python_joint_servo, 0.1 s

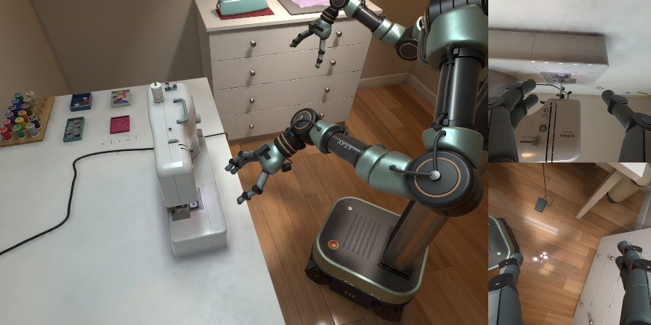R joints 11 16 105 33 -93 26, 532 -247 904, 33 28 -90, 91 -34 23, 126, tips 0 -75 146, 12 74 147, -12 74 147. L joints -33 55 124 -7 -70 -3, 401 505 903, 54 54 -64, -71 71 0, 91, tips 0 54 146, 12 -54 147, -12 -53 147. Torso joints 756. Camera 99 972 1540, 36 -60 -71, -86 -52 0
right.servo_j([0.184, 0.286, 1.834, 0.568, -1.631, 0.456])
right.gripper.move(0.126)
right.move_thumb(0.000, -0.075, 0.146)
right.move_index(0.012, 0.074, 0.147)
right.move_middle(-0.012, 0.074, 0.147)
left.servo_j([-0.583, 0.960, 2.162, -0.123, -1.222, -0.046])
left.gripper.move(0.091)
left.move_thumb(0.000, 0.054, 0.146)
left.move_index(0.012, -0.054, 0.147)
left.move_middle(-0.012, -0.053, 0.147)
torso.move(0.756)

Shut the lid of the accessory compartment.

right.servo_j([0.185, 0.284, 1.832, 0.566, -1.631, 0.455])
left.servo_j([-0.581, 0.929, 2.183, -0.139, -1.243, -0.068])
left.move_index(0.012, -0.053, 0.147)
